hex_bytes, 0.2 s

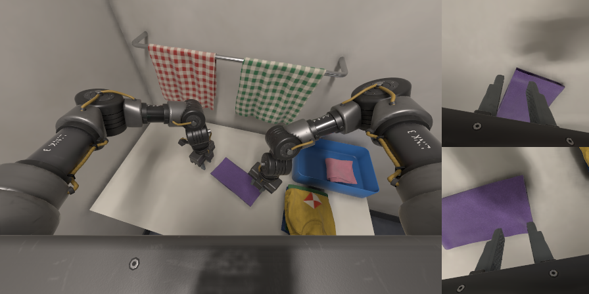R 153 653 245, -8 100 3, 72 8 -69, 34. L -68 656 351, 7 100 -3, 54 -1 84, 34. Base. Head 0 56. Camera 757, 0 83 56, 100 0 0

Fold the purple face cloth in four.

8317DF7FE800800800B108047F480580D7E067BB18800800800800800
